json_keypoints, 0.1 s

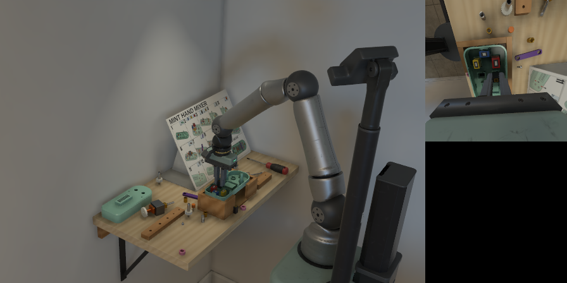R 490 -83 94, 0 0 -100, 100 -1 0, 14. Base. Camera -376 1331 1080, 48 -75 -44, -83 -55 4
{"arm": {"points": [489.8, -83.5, 214.4, 472.7, -83.3, 94.4, 506.4, -83.6, 94.4]}, "base": [0.0, 0.0, 0.000]}

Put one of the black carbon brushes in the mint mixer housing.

{"arm": {"points": [489.4, -82.7, 207.7, 479.6, -83.5, 87.7, 499.6, -83.7, 87.7]}, "base": [0.0, -0.1, 0.000]}
